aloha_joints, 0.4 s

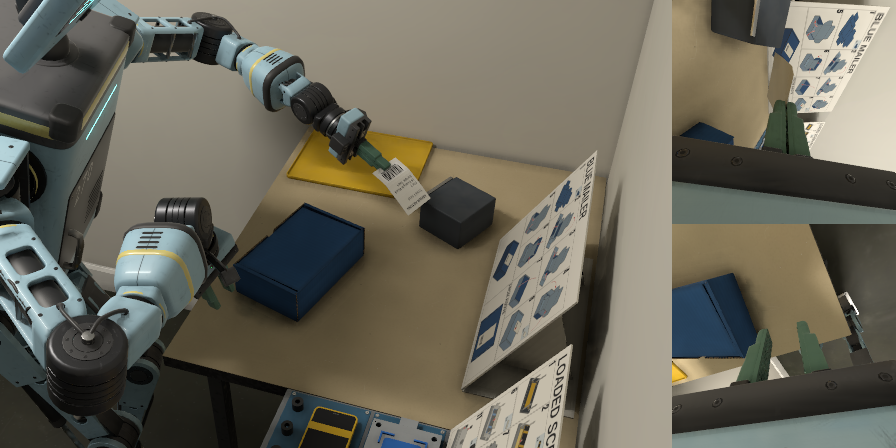R joints 97 52 -90 138 -110 76 -63, 347 -147 141, 14 22 -96, -49 -83 -26, 30. L joints 70 58 -68 99 59 -11 100, 615 233 156, 75 -57 -34, 27 -21 94, 0. Torso joints 464. Base. Camera 628 -1142 1131, -6 77 -64, 100 8 0
[1.226, 1.008, -1.193, 1.727, 1.028, -0.198, 1.744, 0.00, 1.686, 0.912, -1.567, 2.406, -1.916, 1.323, -1.100, 0.27, 0.464, 0.000, 0.000, 0.000]

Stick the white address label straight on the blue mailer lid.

[0.837, 0.924, -0.789, 1.984, 0.542, -0.463, 2.048, 0.00, 1.686, 0.912, -1.567, 2.405, -1.916, 1.323, -1.100, 0.27, 0.464, 0.000, 0.000, 0.000]
